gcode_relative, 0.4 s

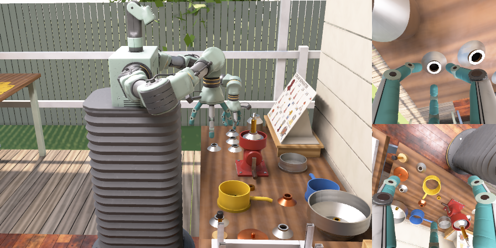R 338 -331 351, 0 0 -100, 0 100 0, 142, tips 0 -82 147, 71 41 147, -71 41 147. L 481 427 59, 0 0 -100, 20 -98 0, 56, tips 0 36 147, 31 -18 147, -31 -18 147. Base. Camera 301 -1629 861, -4 93 -36, 100 4 -1

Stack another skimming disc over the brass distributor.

T2 G91 G1 X0.5 Y-1.2 Z-0.5 A0.0 B0.0 C0.0 S55.8
